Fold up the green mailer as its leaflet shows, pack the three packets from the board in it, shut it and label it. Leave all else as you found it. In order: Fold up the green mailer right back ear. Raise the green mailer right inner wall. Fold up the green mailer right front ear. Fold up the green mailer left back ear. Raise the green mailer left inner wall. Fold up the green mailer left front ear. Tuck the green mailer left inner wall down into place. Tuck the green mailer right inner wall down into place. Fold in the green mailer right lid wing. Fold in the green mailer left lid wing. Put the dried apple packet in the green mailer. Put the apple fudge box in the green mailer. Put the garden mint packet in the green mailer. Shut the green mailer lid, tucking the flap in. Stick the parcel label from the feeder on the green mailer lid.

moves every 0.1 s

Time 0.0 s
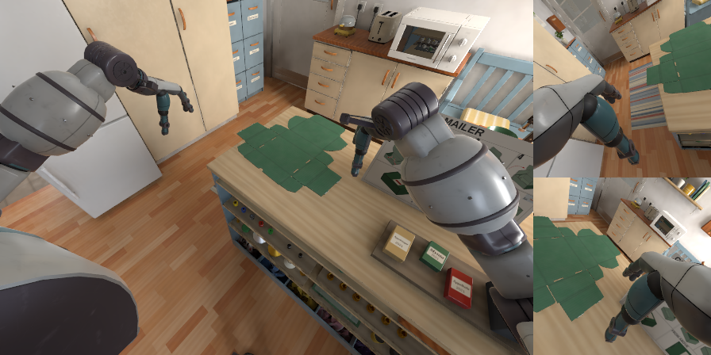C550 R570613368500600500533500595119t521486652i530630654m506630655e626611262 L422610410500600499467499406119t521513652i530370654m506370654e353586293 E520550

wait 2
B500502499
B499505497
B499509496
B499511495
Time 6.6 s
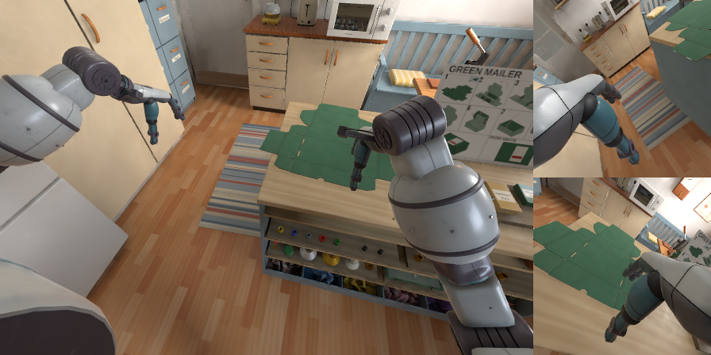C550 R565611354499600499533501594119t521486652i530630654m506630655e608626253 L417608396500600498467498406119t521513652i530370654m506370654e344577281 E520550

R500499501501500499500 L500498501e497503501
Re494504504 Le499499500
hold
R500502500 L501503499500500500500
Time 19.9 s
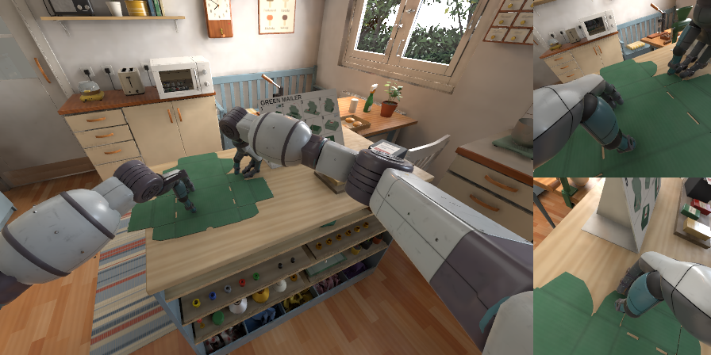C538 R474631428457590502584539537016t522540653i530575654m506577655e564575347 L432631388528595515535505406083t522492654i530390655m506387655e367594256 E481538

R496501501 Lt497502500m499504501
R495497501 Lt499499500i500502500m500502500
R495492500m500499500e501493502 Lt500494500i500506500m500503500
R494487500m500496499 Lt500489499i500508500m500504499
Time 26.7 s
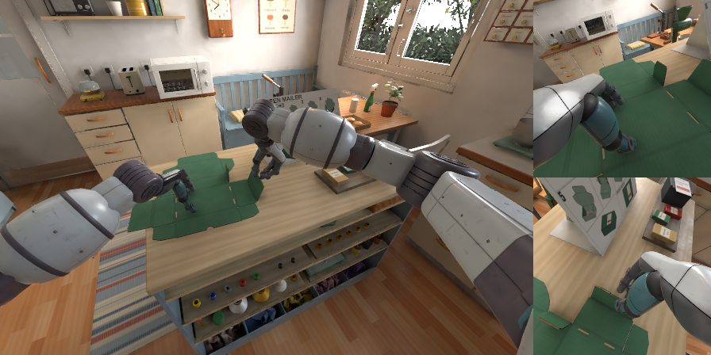C538 R494619408457590502583540538008t522540653i530575654m507562647e594573341 L432631388528595515535505406082t523493653i530391655m506389654e366594256 E481538

Rm499511506
Rm499512507
Rm499512507
Rm499512507
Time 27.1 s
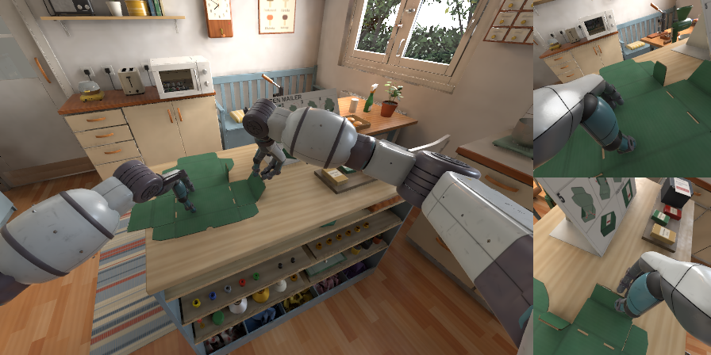C538 R495618408457590502584540538012t522541653i530575654m506571652e594573341 L432631388528595515535505406082t523492653i530391655m506389654e366594256 E481538

Rm499510506
Rm499507504
Rm500501502
Rm500495500
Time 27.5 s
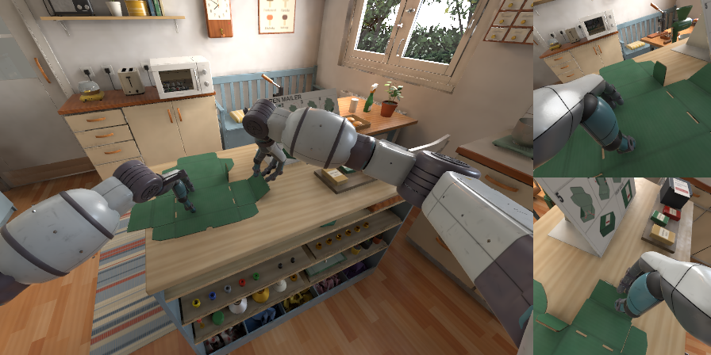C538 R495619408457590501584539538020t522541653i530575654m505587658e594573341 L432631388528595515535505406082t522492653i530391655m506389654e366594256 E481538

Rm501491498
Rm501487497
R498508502499500503500m501485496
R510518507498499505500m501484495e516505492 L501514501
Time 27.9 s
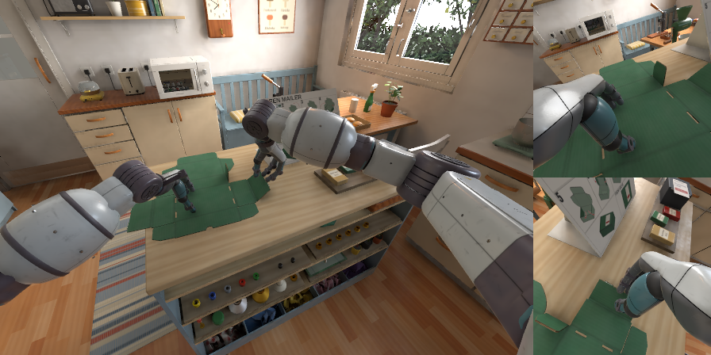C538 R496619408457590501584539538019t522540653i530575654m505584658e594573341 L432631388528595515535505406082t522492653i530391655m506389654e366594256 E481538

R521528511498499507500m501485495e526508487 L501514502
R523531511497499509500m501489496e527511486
R518525509498499508500e521510488
R508516505m500503501
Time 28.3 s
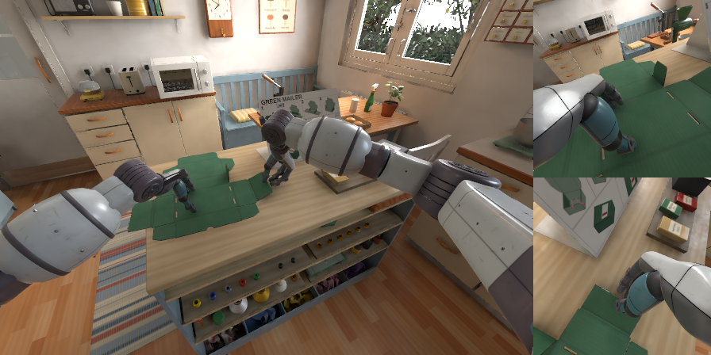C538 R504629411449586497579548538011t522540653i530575654m506569652e603577336 L432631388528595515535504406083t522494653i530391655m506390653e366594256 E481538

R497508502500500502500m499506502
R486505497m499506502 L500514500501499500500
R480503495
R477502494
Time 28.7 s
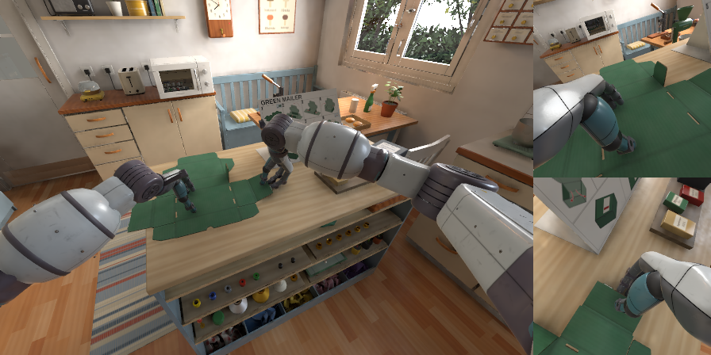C538 R500631410447585497578549538014t522541653i530575654m505575654e601579337 L432631388528595515535505406083t522494653i530391655m506390653e367594256 E481538

R479499494m500501500
R482490495
R486481497500501499500e491491507
R488476497501501497500e488487509
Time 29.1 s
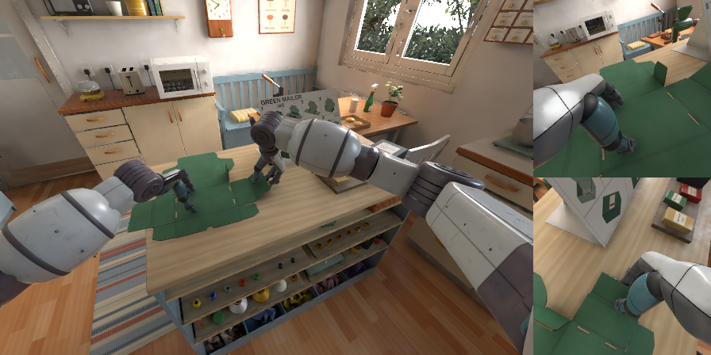C538 R493626407448585498579549538015t522541653i530576654m505576654e597578339 L432631388528595515535505406083t522494653i530391655m506391653e367594256 E481538

R484475496502501494500e482486511
R478472495503501491500e472485514
R473472493503502488500i500499500e464483515
R469474491504502487500e458476517
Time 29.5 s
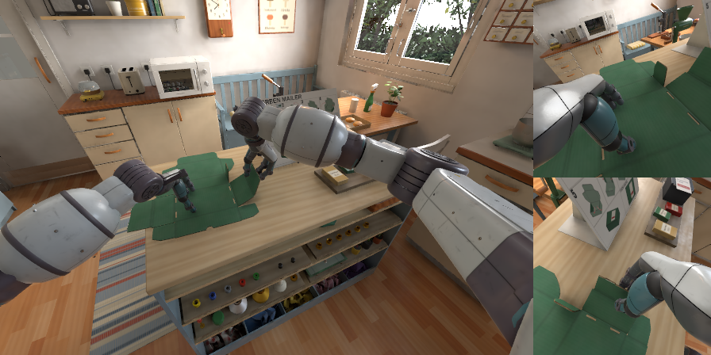C538 R486615405458591502584538538015t522541653i530577655m505576654e587572344 L432631388528595515535505406083t522494653i530391655m506390653e366594256 E481538

R466478490504503487500i500498500e457466517
R464484489504502487500e455459516
R464487490503502488500e454457513
R466492490503502490500e456464509
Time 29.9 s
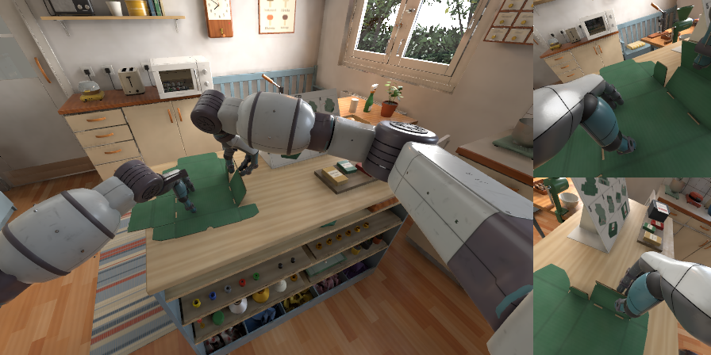C538 R473608400474596509590521537015t522541653i530576655m505577655e569557350 L432632388528595515535505406083t522494653i530391655m506391653e367594256 E481538

R472496492502502492500m501499500e465474505
R484500496e478486503
R501500503499500500500i500501500m501498500e502490501
R526497512497498507500e535480499
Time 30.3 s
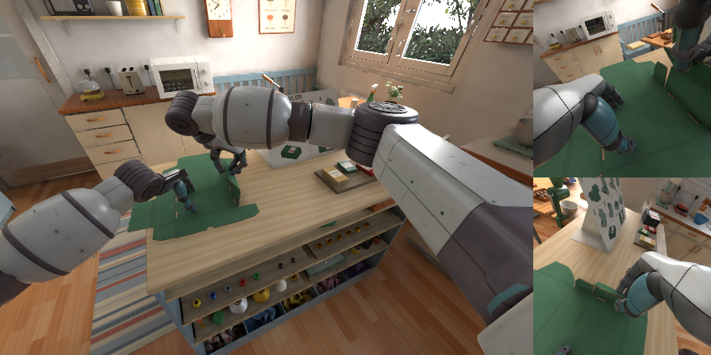C538 R466606397481597512592514536015t522541653i530575655m506576655e561549351 L433631388528595515535505406083t522494653i530391655m506391653e367594256 E481538

R545493515496497512500e560479495
R554493507495498513500m499499499e573490489
R550498491495498512500e570503485
R539503473496498510500m499500500e563507483
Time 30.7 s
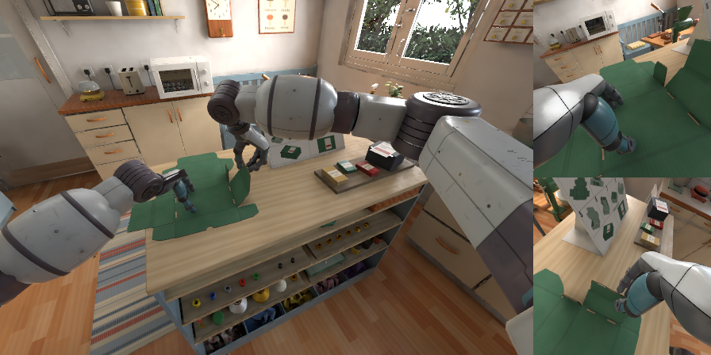C538 R484603399465594506587530538015t522541653i530576655m506575654e586544348 L432631388528595515535505406083t522494653i530391655m506391653e366594256 E481538

R530510461497498507500e552509483
R524520459497499505500e542513484
R519530467497499504500e532515486
R510545484
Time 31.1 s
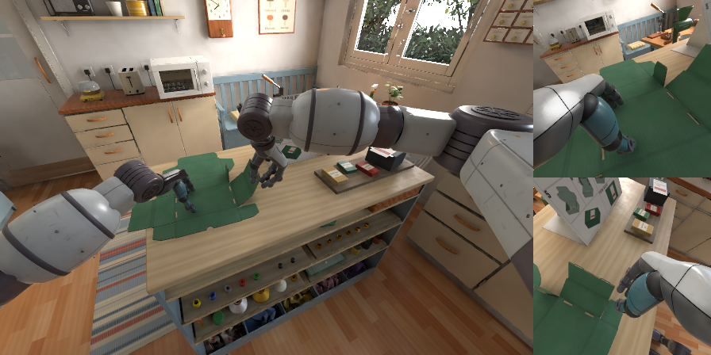C538 R494608385458590503584538538015t522541653i530576655m505576655e605549342 L432631388528595515535505406083t522494653i530391655m506390653e367594256 E481538

R501551499e503528496
R496549504499500500500
R494539503
R496526502
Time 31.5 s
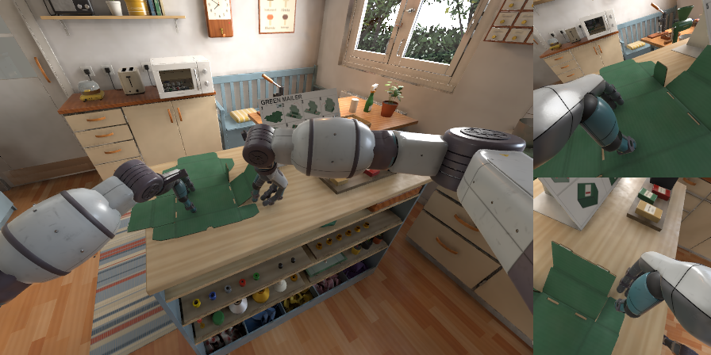C538 R495626382456590501583540538015t522541653i530576655m505576655e605559340 L433631388528595515535504406083t522494653i530391655m506391653e367594256 E481538

R497517501
R499509501
hold
Rm500502501
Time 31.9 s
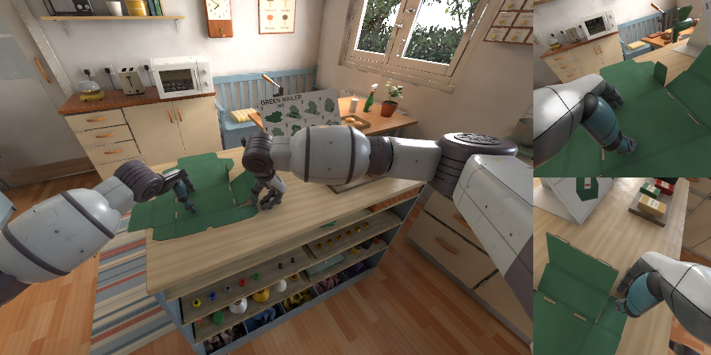C538 R494631382456590501583540538014t522541653i530576655m506574654e604561340 L432631388528595515535505406083t522494653i530391655m506391653e367594256 E481538

Rm500503501
R497503501
R491503500m500504501
R486504498
R486504498m500504502
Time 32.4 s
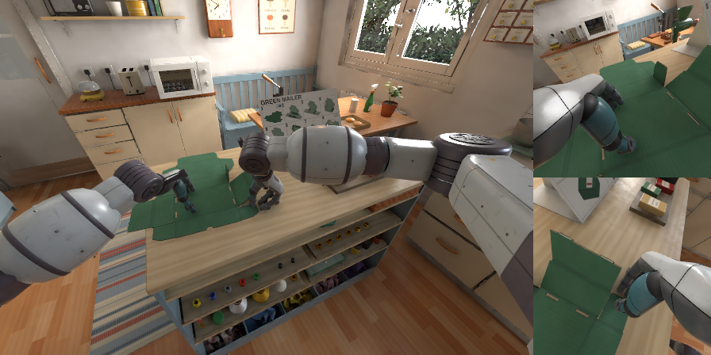C538 R492631381456590501583540538015t522540653i530576655m506575653e601562341 L432631388528595515535505406083t522494653i530391655m506390653e366594256 E481538

R489504498
hold
R494505500
R495502501m500499501
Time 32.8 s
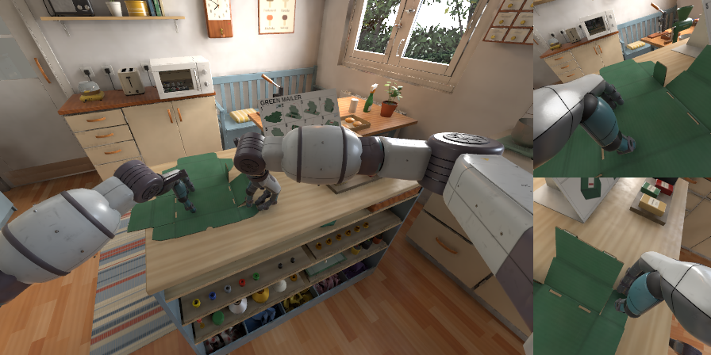C538 R490631381457590501584539538017t522540653i530576655m506579655e599562342 L432631388528595515535505406083t522493653i530391655m506390654e366594256 E481538

R495497501m500498501e499496501
R494493501m500496500e500495501
R493488500e498493502
R492485499m501491497
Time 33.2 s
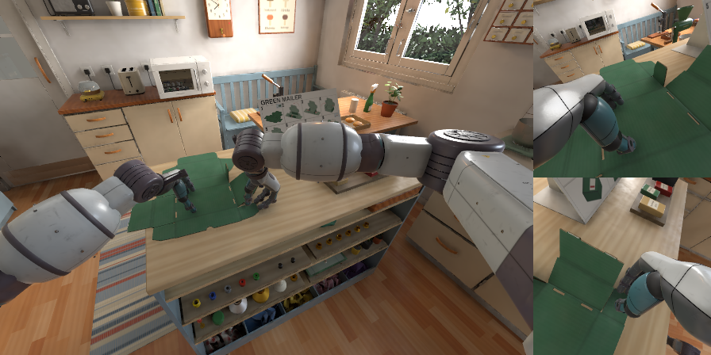C538 R489628380457590501584539538019t522540653i530576655m505584658e599560342 L432631388528595515535505406083t522494653i530391655m506390653e366594256 E481538

R489483498m501488496
R484483497m501486495
R480485495m500485495
R476489494m500484494
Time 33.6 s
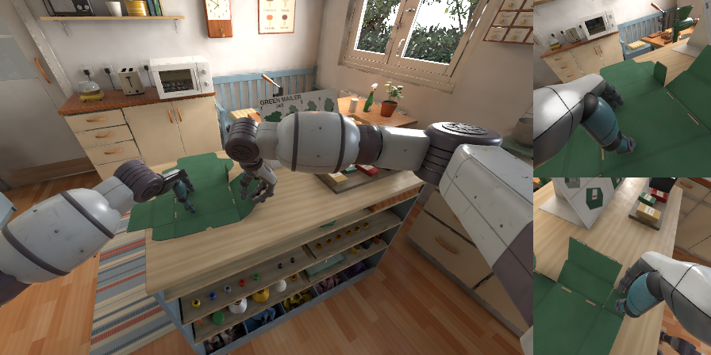C538 R486620379457590502584539538019t522540653i530576655m506583657e595557344 L432631388527595515535505407083t521494653i530391655m505390653e366594256 E481538

R473494493m500486495
R472499493e479499507
R474502492m500501502
R475506493m500506504
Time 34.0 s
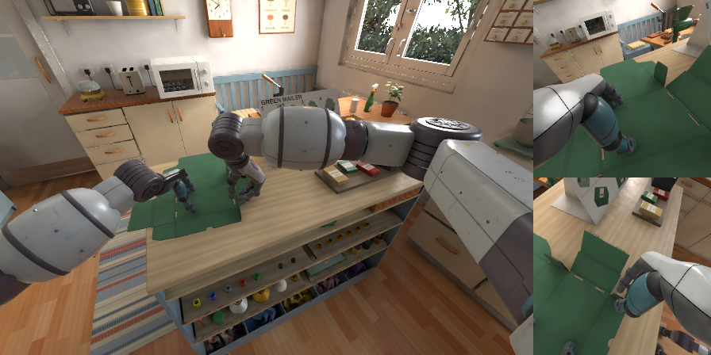C538 R476616376457590501583540538009t522540653i530576655m506564649e588556347 L433631388528595515535504406083t522493653i530391655m506390654e367594256 E481538

R476511493m500508505
R477516494m500511506
R480520495m500509504
R484521497m500507502e486508501
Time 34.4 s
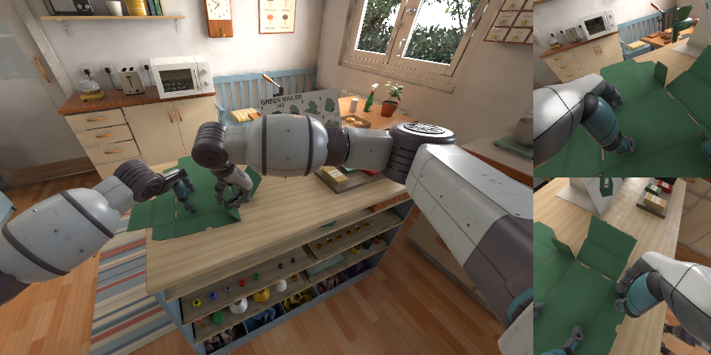C538 R467621372456590501583540538014t522541653i530576655m506574655e580560348 L432631388528595515535504406083t521494653i530391655m506390654e367593256 E481538

R488523498e490509500
R492524499e493509500
R496523500m499502500
R498513502m499501500
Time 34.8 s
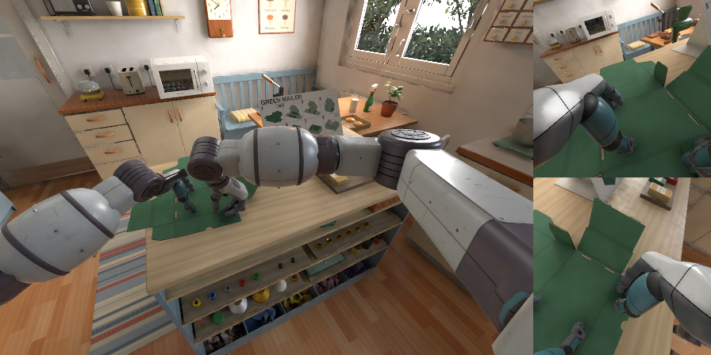C538 R464629371457590501583540538014t522541653i530576655m506574653e576563348 L432631388528595515535504406083t521493653i530391655m506390654e367594256 E481538

R498503501 L502512500m500500501
R499481501m499505503 L501505501t500501501i500498500m500499501
R501460503500499500500t500497500i500503500m499508503e504480502 L498498501500497500500t500496501i500501500m500503501
R502450508502495500500t500494500i500506500m500510502e505472503 L491494501499490499500t500493500i500505500m500506501
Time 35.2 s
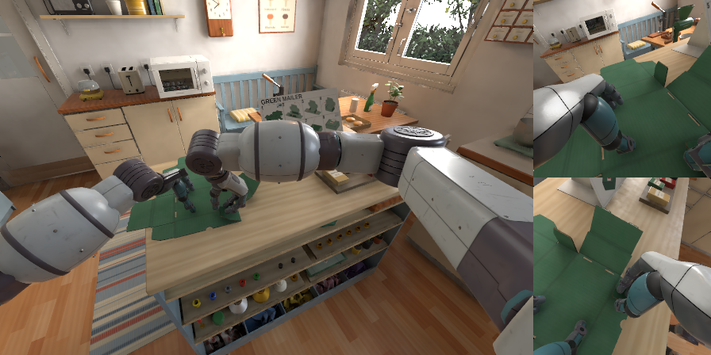C538 R464622371457590501583540539017t522540653i530576655m505579655e577560348 L432631387527595515536504407082t521493654i530390655m506391654e367593255 E481538

R501460510505489499500t500491500i500509500m501508500e506474502 L483492501498484498500t500490500i500509500m500509501
R499478513508480498500t500489500i500510500m501507499e508482500 L480492501497481498500t500490500i500510500m500510500
R497490516511473497500t500489500i500511500m500507498e511486499 L478491503496480499500t500490500i500511500m500511500
R496500518513470497500t500489500i500511500m500509499e514491498 L478492503496481499500t500491500i500511500m500511500
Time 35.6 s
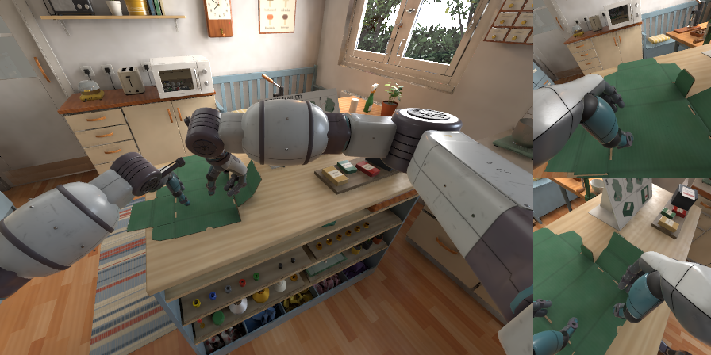C538 R464611376458591500574534557037t521530653i530586655m506588655e580551349 L426628388527595518555500416061t521482654i530400655m506401655e368593257 E481538

R495503519514469497500t500489500i500511500m500510500e516494497 L479494503495481498500t500491500i500511500m500511500
R495502520514469497500t500488500i500511500m500511500e517495496 L478491503496481498500t500491500i500511500m500511500
R494502518513469497500t500501500i500498500m500498500e518496496 L479492503496481499500t500490500i500511500m500511500
R493505515513469498500t500501500i500498500m500498500e519500495 L479495502495481499500t500490500m500507500
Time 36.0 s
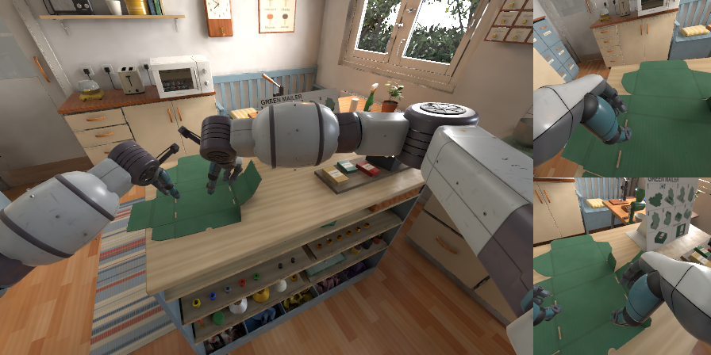C538 R462611384464593500538515591063t521516653i530600655m506600655e586548347 L415624389524595519577493437033t521470654i530416655m506417655e369592260 E481538

R491508513512468499500t500499500i500501500m500501500e518501495 L480495504495481498500t500490500i500507500m500506500
R488511510510467499500t500492500i500508500m500508500e516502495 L480495506496481497500t500496500i500505500m500505500
R487515507508467499500t500492500i500508500m500508500e513505496 L481498505496481496500t500499499i500503499m500502499
R485515504508467499500e509504497 L483497505496482494500t500499499m500501499
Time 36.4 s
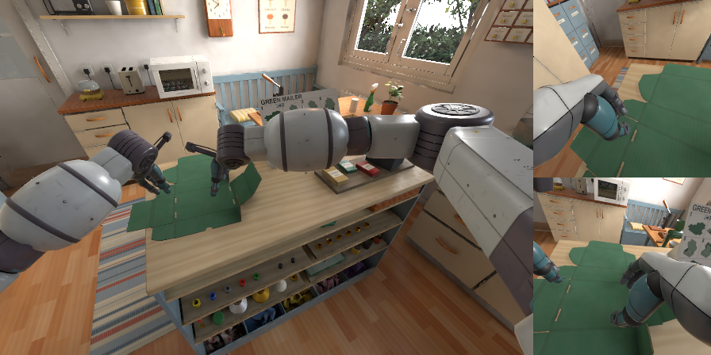C538 R457615388468595497494501600070t521513653i530603655m506603655e591549346 L407622391524595520591486460018t521462653i530424655m506423655e372591265 E481538

R487515502507471500500e506504498 L484499505496482493500t500498500i500501500m500501500
R492509501504483501500 L483498506497482493500
R498504501501494501500 L484499506497482493500
R500501500 L484499506497482493500
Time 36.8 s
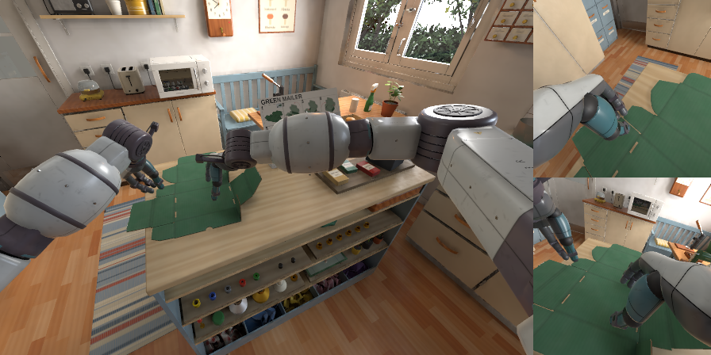C538 R454618388470595495467495594074t521511653i530605655m506605655e592549345 L402621393528593522595476482016t522460653i530424655m506424655e376590270 E481538

L484499506497482493500
L484500506497482493500e509494512
L484500506497482493500
L484500506497483493500
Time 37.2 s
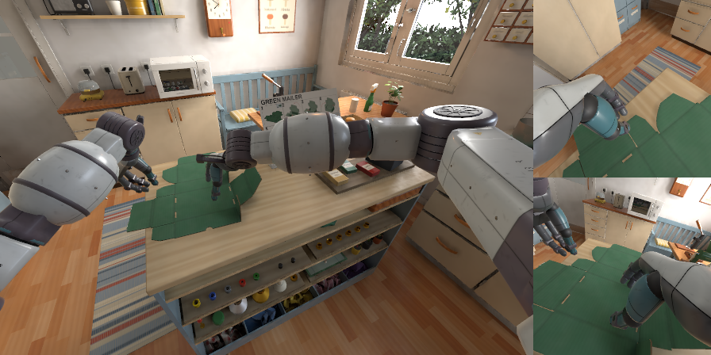C538 R454619389469595495467495594074t521511653i530605655m506605655e592549345 L395621395531591526594466508015t522460653i530425655m506424655e380589274 E481538

L487501505497485494500
L492500503498491497500
hold
hold
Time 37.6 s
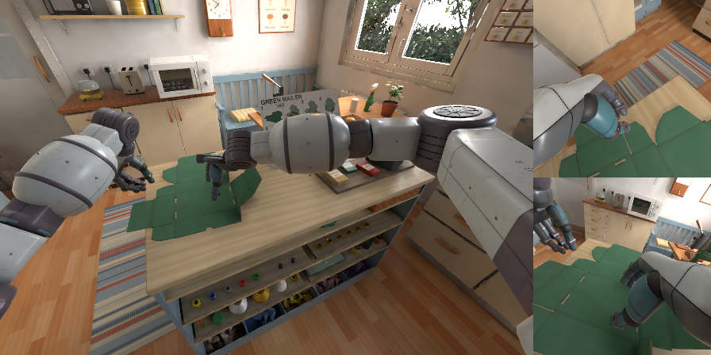C538 R454619389469595494467495594074t521511653i530605655m506605655e592549345 L391621397533590529588460524015t522460653i530425655m506424655e382588277 E481538

hold
L499500500
hold
R499501500 L498500500
R499501499
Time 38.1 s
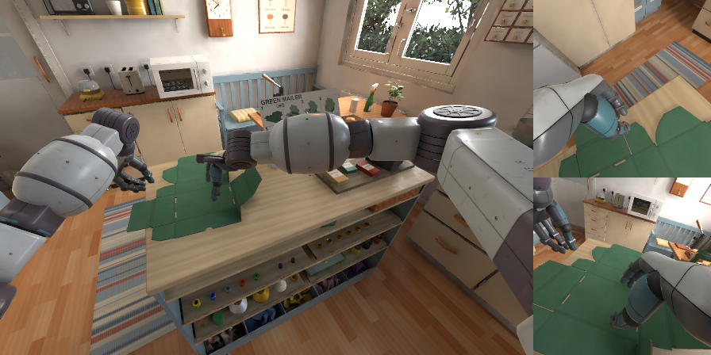C538 R453619389469595494467495594074t521511653i530605655m506605655e592549345 L390621397533590529588460524015t522460653i530425655m506424655e382588277 E481538

L499499500
hold
hold
R500513500 L506517503
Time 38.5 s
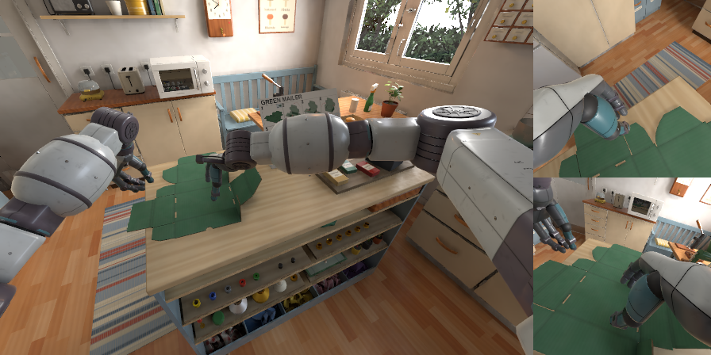C538 R453619388469595494467495594074t521511653i530605655m506605655e592549345 L390621397533590529588460524015t522460653i530425655m506424655e382588277 E481538

R500526499500501500500 L511531506500501500500
R500534499 L510533505
R500529500e496514500 L504518503
R500521500 L501507501
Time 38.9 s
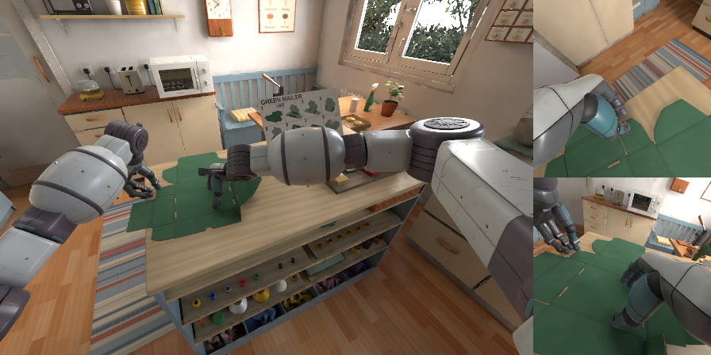C538 R453630388469595495468495595074t521511653i530605655m506605655e591556345 L393631399533590528589460523015t522460653i530425655m506425655e385592277 E481538

R499514498
R500514498
R500518499
R499519500
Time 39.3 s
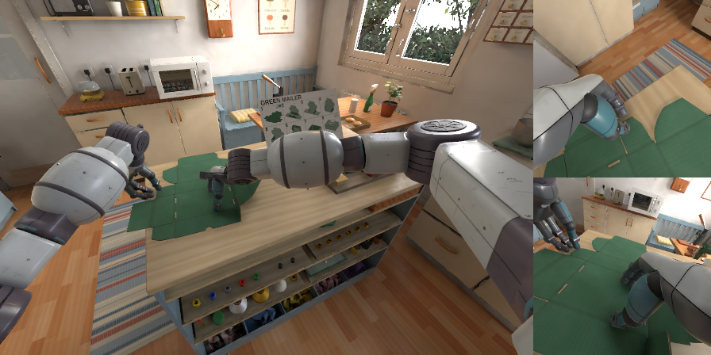C538 R453632389469595495468495595074t522512653i530605655m506606654e590557346 L393631399533590529589460523015t522460653i530425655m506425655e385593278 E481538

hold
R499518499m499499501
Rm499499501 Lm499499500
Rt499499500 Lm499498500
L504502504e500497502
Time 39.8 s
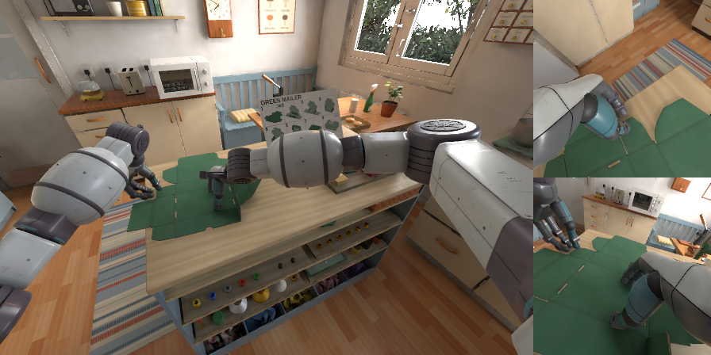C538 R453632389469595494468495594074t522511653i530605655m506606654e590557346 L393631399533590529589460523015t522460653i530425655m506425654e385593278 E481538

Rm499498501 L509503506
L511503506m500498501
Rt499499501 L509503506
Rm499498502
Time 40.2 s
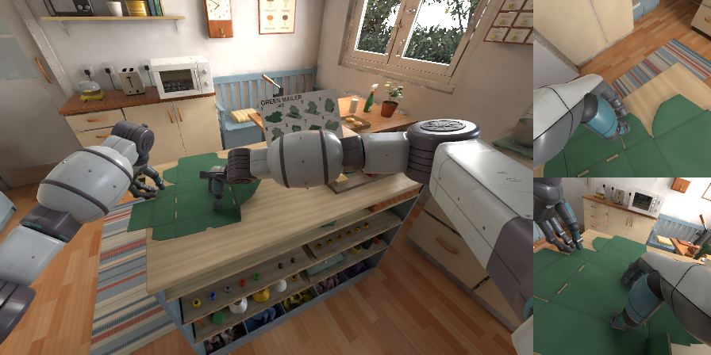C538 R453632389469595494468495595074t522511653i530605655m506606654e590557346 L396631400533590529589461523016t522460653i530425655m505422654e386592280 E481538

L504504504
L503501504m500502500
Rt499499500m499498501 L503497504m500503500
L504492504m501505500
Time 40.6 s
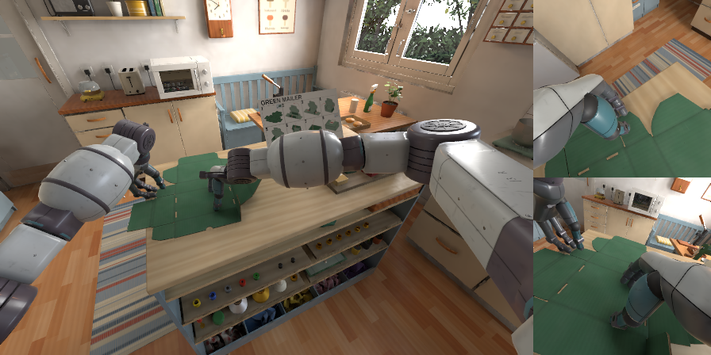C538 R453631389469595495468495595074t522511654i530605655m506605655e590557346 L397630400532590528589461523018t522460653i530425655m505420656e387592281 E481538

R500519499 L505488505m501507498
L507485506m501509497
L510484507m500510496
L514484508m500511496
